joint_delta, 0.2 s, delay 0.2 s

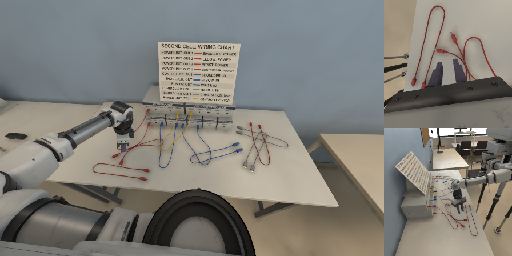R joints -93 103 103 108 -83 -87 -132, 567 382 94, -16 30 -94, 89 46 0, 26. Torso joints 649. Base. Head 5 49. Camera 248 7 637, 66 6 -75, 9 -100 0

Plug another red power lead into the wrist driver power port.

R523470533336488496471500 T498 E500500
